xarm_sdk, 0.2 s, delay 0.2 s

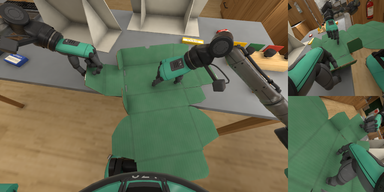R 444 -86 17, 22 3 -98, -14 99 0, 54, tips 15 0 124, 15 94 125, 6 44 74, -10 41 66, -21 39 60. L 444 178 70, -24 -22 -94, -17 97 -19, 0, tips 17 -32 108, 20 -47 106, 6 -44 64, -10 -41 58, -22 -41 52. Base. Head 0 47. Camera 187 1 393, 46 0 -89, 0 -100 0
right.set_servo_cartesian([444.3, -86.0, 16.5, 179.9, 12.7, -171.8])
right.set_gripper_position(477)
right.move_thumb(14.9, 0.0, 124.1)
right.move_index(15.0, 94.0, 125.4)
right.move_middle(6.4, 43.7, 74.2)
right.move_ring(-9.8, 40.6, 66.1)
right.move_little(-21.1, 38.7, 59.8)
left.set_servo_cartesian([444.1, 177.7, 69.9, -168.9, -15.7, -173.0])
left.set_gripper_position(0)
left.move_thumb(17.1, -31.9, 108.3)
left.move_index(20.1, -46.5, 105.8)
left.move_middle(6.4, -43.6, 63.7)
left.move_ring(-9.8, -41.3, 58.0)
left.move_little(-21.6, -40.8, 51.9)
base.move(0.0, 0.0, 0.0)
head.move(0.1, 46.9)

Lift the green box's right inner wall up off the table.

right.set_servo_cartesian([443.5, -87.6, -1.6, 181.0, 11.5, -171.1])
right.set_gripper_position(467)
right.move_thumb(17.9, 2.4, 124.4)
right.move_index(20.0, 95.6, 125.9)
right.move_middle(6.4, 43.7, 74.3)
right.move_ring(-9.9, 40.7, 65.4)
right.move_little(-21.2, 39.2, 59.4)
left.set_servo_cartesian([453.1, 129.9, 114.0, -182.4, -16.1, -169.3])
left.move_thumb(18.2, -42.2, 100.3)
left.move_index(23.1, -33.4, 95.3)
left.move_middle(6.4, -45.0, 62.7)
left.move_ring(-9.8, -42.6, 55.8)
left.move_little(-21.2, -40.7, 52.0)
base.move(0.0, -0.1, 0.0)
head.move(0.2, 46.9)
